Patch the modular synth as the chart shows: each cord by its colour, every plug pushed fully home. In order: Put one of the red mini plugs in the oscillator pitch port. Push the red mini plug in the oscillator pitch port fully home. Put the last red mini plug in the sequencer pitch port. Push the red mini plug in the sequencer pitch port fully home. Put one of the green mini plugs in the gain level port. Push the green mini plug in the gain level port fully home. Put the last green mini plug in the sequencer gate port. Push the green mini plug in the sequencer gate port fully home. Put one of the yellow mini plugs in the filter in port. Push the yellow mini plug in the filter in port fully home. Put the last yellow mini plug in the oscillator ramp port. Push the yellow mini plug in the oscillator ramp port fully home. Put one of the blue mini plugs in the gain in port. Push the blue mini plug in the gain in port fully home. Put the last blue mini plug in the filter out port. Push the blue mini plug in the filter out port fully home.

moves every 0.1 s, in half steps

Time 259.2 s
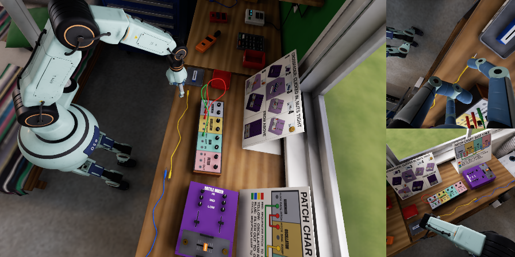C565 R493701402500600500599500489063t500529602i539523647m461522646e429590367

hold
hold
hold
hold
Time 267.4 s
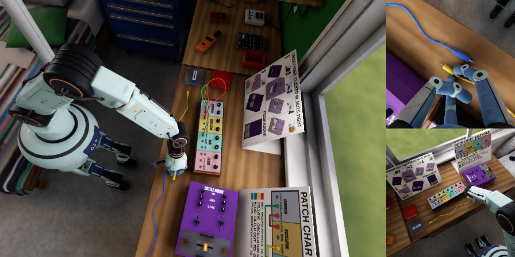C565 R493715297494594467516534593021t500529602i512507647m488507647e436594330

Ri495497499m505497499
Rt500500501i494497498m505497498
Ri493497497m506497498
Ri493497497m506497498
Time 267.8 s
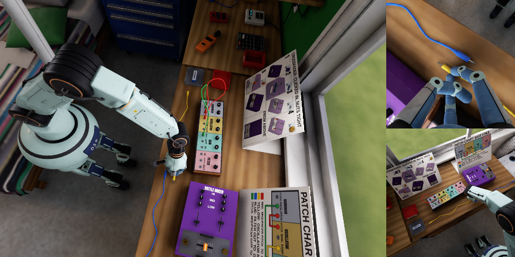C565 R493715297494594467516534593014t500529603i507504646m492504646e436594330

Rt500499499i493497496m506498498
Rt500499500i492498496m507498497
Rt500499500i491498496m509499497
Rt500499499i491499496m510500496
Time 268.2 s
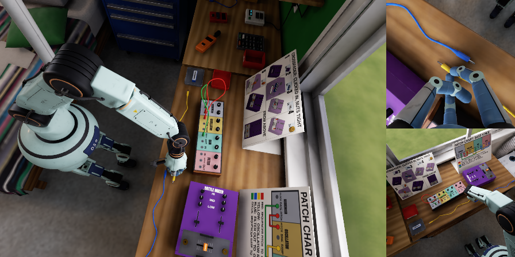C565 R493715297494594467516534593013t500528602i507503645m492503646e436594330

hold
hold
R500494500
R499486497
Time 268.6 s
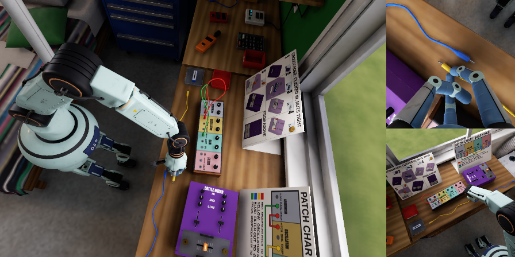C565 R493714297494594467516534593012t500527601i507503646m492503646e436594330

R498480492
R497480483
R494480472
R494482462
